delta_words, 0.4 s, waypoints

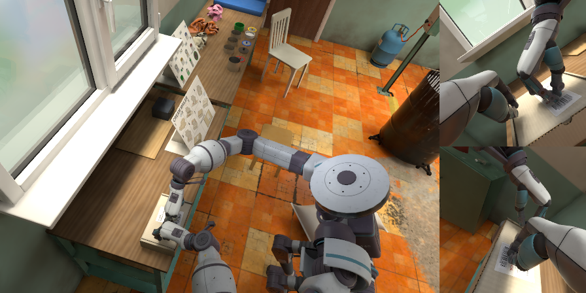R -46 1230 575, 0 100 1, -33 1 -94, 0, tips 20 51 152, 29 63 154, 6 62 154. L -82 1202 468, -36 92 14, 87 38 -32, 0, tips 22 -50 154, 30 -67 155, 6 -67 155. Base. Camera 1328, 10 77 63, 99 -13 0

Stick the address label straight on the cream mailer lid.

R left 1 down 7 near 1 tipaway 0 open 1t503509497i500494498m500498499 L left 2 down 24 away 3 tipaway 0t502475490i499517493m501508496
